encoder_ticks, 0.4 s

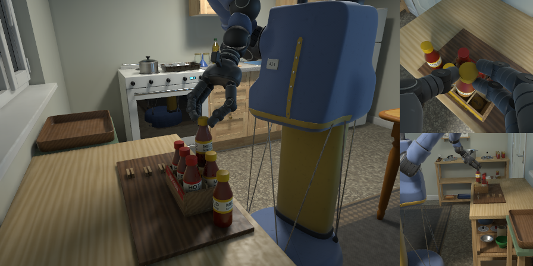R joints 138 5 -122 130 -51 -21 -78, 675 119 233, 65 22 -72, 33 -95 0, 20, tips 0 -20 177, 15 23 178, -15 21 178. Torso joints 589. Base. Camera 1108 639 443, -58 -74 -35, -78 63 -3
3613,2107,664,3528,1473,1807,1155,20,0,-20,177,15,23,178,-15,21,178,589,0,0,2048

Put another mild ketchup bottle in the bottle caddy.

3570,2077,632,3531,1480,1745,1171,5,0,-9,173,15,13,175,-15,12,175,589,0,0,2048
